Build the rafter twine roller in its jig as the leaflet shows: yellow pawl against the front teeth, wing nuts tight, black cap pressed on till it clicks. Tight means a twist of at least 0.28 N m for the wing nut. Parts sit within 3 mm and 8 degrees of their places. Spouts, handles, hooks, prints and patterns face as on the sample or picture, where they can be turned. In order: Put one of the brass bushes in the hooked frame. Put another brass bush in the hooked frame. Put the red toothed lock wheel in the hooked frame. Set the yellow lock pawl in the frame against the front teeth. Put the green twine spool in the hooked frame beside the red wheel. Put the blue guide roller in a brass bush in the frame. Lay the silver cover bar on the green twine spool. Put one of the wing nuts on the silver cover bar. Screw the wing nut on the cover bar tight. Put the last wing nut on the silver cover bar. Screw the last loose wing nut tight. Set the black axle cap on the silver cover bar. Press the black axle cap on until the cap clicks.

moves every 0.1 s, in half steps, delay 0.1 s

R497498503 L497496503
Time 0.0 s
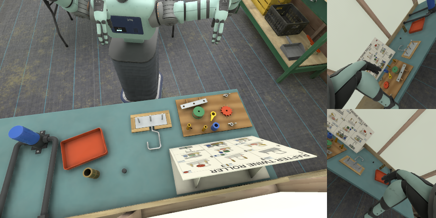C562 R447604388500600500494500400081t513490603i518589604m503590605e373563419 L553604392500600500506500600081t513510603i518411604m503410605e583612458

R487500501
R468502498
R441504496
R414508494
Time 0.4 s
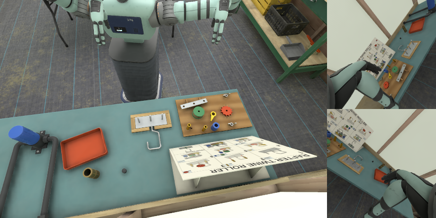C562 R442604387500600500494500400081t513490603i518589604m503590605e370564420 L553604392500600500506500600081t513510603i518411604m503410605e583612458

R398512492 L497496503
R394512490
R394512490
R394512490
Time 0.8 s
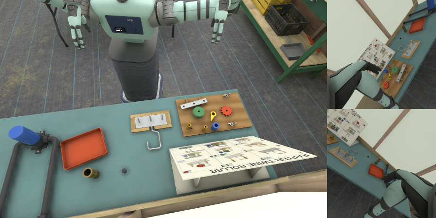C562 R418608384501600500494500400081t513490603i518589604m503590605e346572428 L552603392500600500506500600081t513510603i518411604m503410605e583612458

R396512491
R393512492
R396512491
R398512492
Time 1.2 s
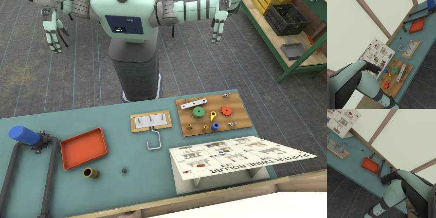C562 R395611382501600500494500400081t513490603i518589604m503590605e331583440 L552603392500600500506500600081t513510603i518411604m503410605e583612458

R415510492
R439506495
R467502498
hold
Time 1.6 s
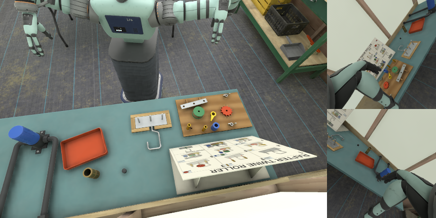C562 R381613381501600500494500400081t513490603i518589604m503590605e325589448 L552603392500600500506500600081t513510603i518411604m503410605e583612458

hold
R501496503
hold
R499496504
R498494506
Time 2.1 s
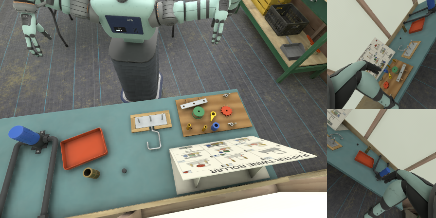C562 R380613380500600500494500400081t513490603i518589604m503590605e325589448 L552603392500600500506500600081t513510603i518411604m503410605e583612458

hold
hold
hold
B504499503
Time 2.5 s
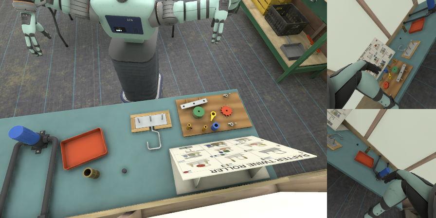C562 R380613381500600500494500400081t513490603i518589604m503590605e325589449 L552603392500600500506500600081t513510603i518411604m503410605e583612458

B514497512
B528495523
L497500490 B542494534
B551493541
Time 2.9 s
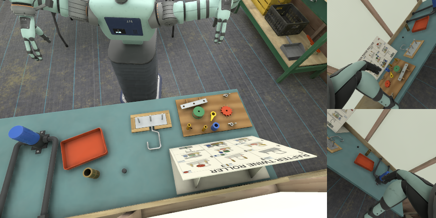C562 R384612371500600499499499400081t513490603i518589604m503590605e325589438 L555603391500600499501501600081t513510603i518411604m503410605e583612457

B555492544
B553492544
B547493539
B537494531
